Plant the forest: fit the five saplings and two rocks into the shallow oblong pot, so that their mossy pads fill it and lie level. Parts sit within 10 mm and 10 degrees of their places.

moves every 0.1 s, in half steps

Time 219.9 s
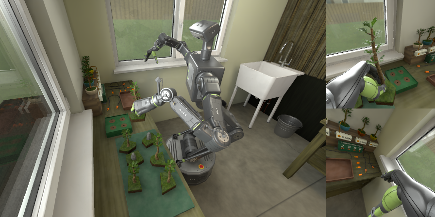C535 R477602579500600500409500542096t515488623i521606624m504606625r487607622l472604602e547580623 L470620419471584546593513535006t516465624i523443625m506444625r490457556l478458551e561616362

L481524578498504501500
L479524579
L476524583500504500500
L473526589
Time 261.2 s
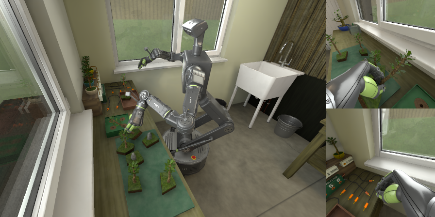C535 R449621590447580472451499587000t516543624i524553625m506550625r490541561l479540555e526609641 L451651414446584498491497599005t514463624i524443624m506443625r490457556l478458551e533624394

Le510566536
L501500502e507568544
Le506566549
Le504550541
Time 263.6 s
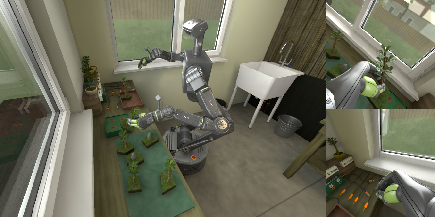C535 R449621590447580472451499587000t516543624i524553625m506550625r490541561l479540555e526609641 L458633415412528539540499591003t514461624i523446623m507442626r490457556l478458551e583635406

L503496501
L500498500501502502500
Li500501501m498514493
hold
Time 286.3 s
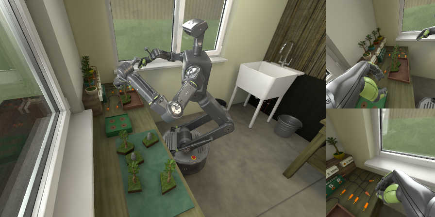C535 R449621590447580472451499587000t516543624i524553625m506550625r490541561l479540555e526609641 L450603454522589541583504445027t515474624i524433625m506432625r490460566l479461560e514605395

L507488487
L503494496
hold
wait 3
L504498503
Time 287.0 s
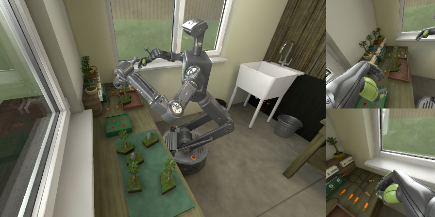C535 R449621590447580472451499587000t516543624i524553625m506550625r490541561l479540555e526609641 L451602453523588541583504445027t515474624i524433625m506432625r490460566l479461560e515604394

hold
hold
hold
B499503502
B495514510
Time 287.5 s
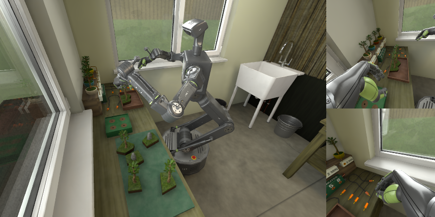C535 R449621590447580471451499587000t516543624i524553625m506550625r490541561l479540555e526609640 L451602453523589541583504445027t515474624i524433625m506432625r490460566l479461560e515604393

B490528520
L505500488 B485540530
B482549536
L503500494502500499500 B480554539
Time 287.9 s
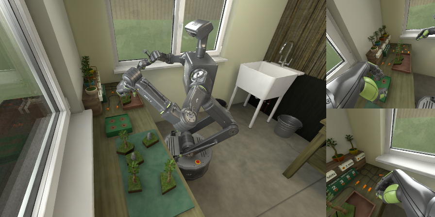C535 R448621563450580467444499583000t516543624i524553625m506550625r490541561l479540555e521609620 L461602428519589542588504452027t515474624i524433625m506432625r490460566l479461560e531604373

B480554539
B481550537
B485541531
B490529522
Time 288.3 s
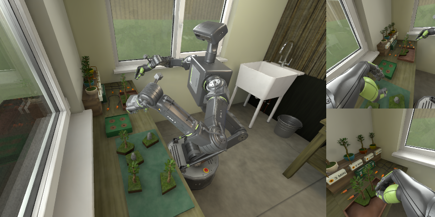C535 R451621527454580462435498576000t516543624i524553625m506550625r490541561l479540555e517609593 L479602394515588545592504462027t515474624i524433625m506432625r490460566l479461560e553604349

B495515511
B498507505
B498513509
B497527520
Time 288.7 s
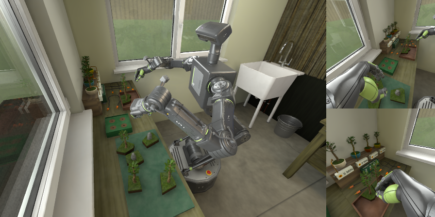C535 R451622520455580460433500575000t516543624i524553625m506550625r490541561l479540555e517609586 L483602388514589544593503464027t515474624i524433625m506432625r490460566l479461560e559604342

B495540529
B493550535
B492555538
B492556539
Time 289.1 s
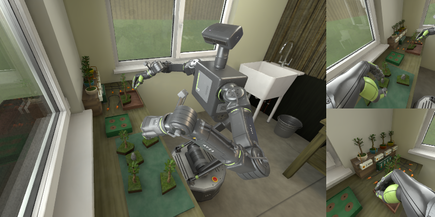C535 R454621485459580456426499567000t516543624i524553625m506550625r490541561l479540555e511609558 L499602356509588546597503474027t515474624i524433625m506432625r490460566l479461560e579604321

B493552537
B494543531
B496533524
B497520515
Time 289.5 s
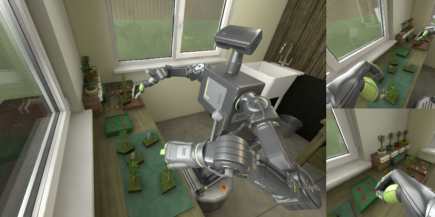C535 R460621454463580453420499560000t516543624i524553625m506550625r490541561l479540555e510609533 L517602330505588547599504484027t515474624i524433625m506432625r490460566l479461560e599604303

hold
hold
hold
L502498499
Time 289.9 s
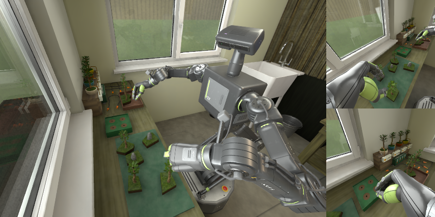C535 R460622453464580452419499559000t516543624i524553625m506550625r490541561l479540555e510609531 L518602330504588547599503484027t515474624i524433625m506432625r490460566l479461560e601604302

hold
hold
hold
hold
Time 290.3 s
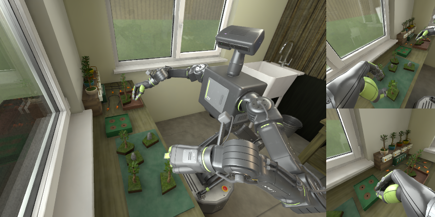C535 R460621452464580452419499559000t516543624i524553625m506550625r490541561l479540555e509609530 L519602328504588547599503484027t515474624i524433625m506432625r490460566l479461560e602604301

R500498500500494500500
R497498495500488500500t500501500i500500499m500501500l500500501
R490500490500482500500t499492500i501507500m501509500r500500502l500500502
R483504484500474500500t499485500i501511500m500515500r500499505l500500503
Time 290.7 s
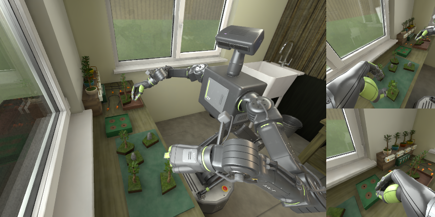C535 R459621450468580450415499552000t516542624i524554625m506552625r490541561l478540556e510609532 L519602329504588547599503484027t515474624i524433625m506432625r490460566l479461560e602604301

R474508482500468500500t499484500i500514500m500515500l500500502
R467512481498466501500m500510501l500500502
R462514480498464501500i499505500
R458516477500464500500
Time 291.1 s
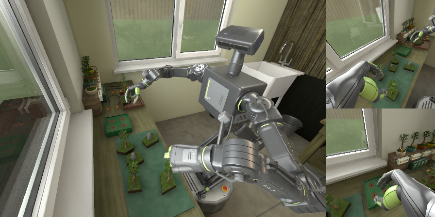C535 R452624445482581443404499529025t515527624i524567625m506567625r490540566l478540558e512609534 L519602329504588547599503484027t515474624i524433625m506432625r490460566l479461560e602604301

R459516474500464500500l501499501
R462516471498464501500
R466516466498464501500
R470518461498464501500
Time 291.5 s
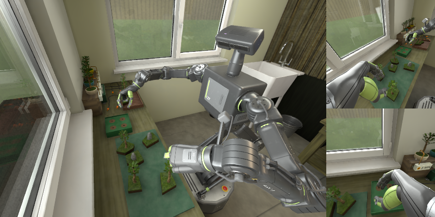C535 R444629439499581441400500502026t515526624i524568625m506567626r490540566l479539559e509611530 L519602329504588547599503484027t515474624i524433625m506432625r490460566l479461560e602604301

R477518458498466501500
R482520453500466500500
R486522448501464502500
R489526445501464502500
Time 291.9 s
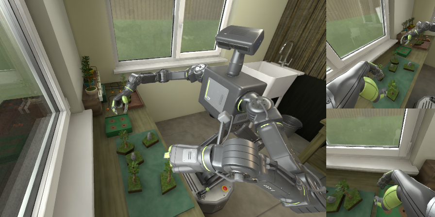C535 R440634428514580442403500476026t515526624i524568625m506568626r490540566l479539559e504614520 L519602329504588547599503484027t515474624i524433625m506432625r490460566l479461560e602604301

R492530443501466502500e474510443
R494532442498466501500
R498534440498464501500
R500538441501464502500
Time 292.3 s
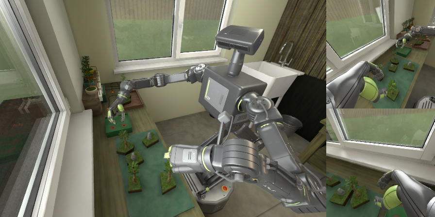C535 R439641416529580448413500451026t515526624i524568625m506568626r490540566l479539559e498616506 L519602329504588547599503484027t515474624i524433625m506432625r490460566l479461560e602604301

R503540442501464502500
R507544444501466502500
R510544451501468502500
R513540461499472503500
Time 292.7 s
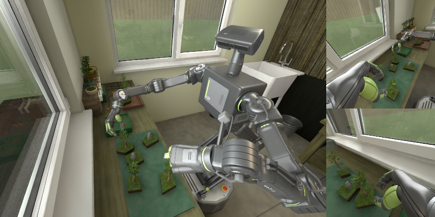C535 R440651404542581458429500430026t515526624i524568625m506568626r490540566l479539559e495619489 L519602329504588547599503484027t515474624i524433625m506432625r490460566l479461560e602604301

R514528475498480501500
R511518487500486500500
R505508497
hold
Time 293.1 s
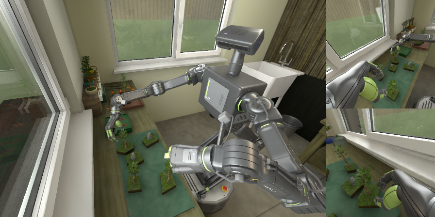C535 R443656400546581463437500422026t515526624i524568625m506568626r490540566l479539559e495619481 L519602329504588547599503484027t515474624i524433625m506432625r490460566l479461560e602604301

R501498502
hold
hold
R513504495501500502500
R523512488
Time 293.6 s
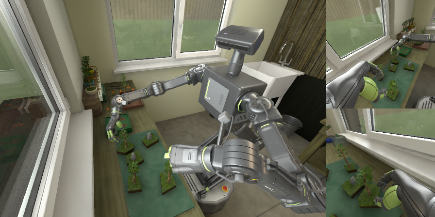C535 R444657399545581463437500422026t515526624i524568625m506568626r490540566l479539559e495620482 L519602329504588547599503484027t515474624i524433625m506432625r490460566l479461560e602604301

R529518482499500503500
R532516479
R530514480
R522510486
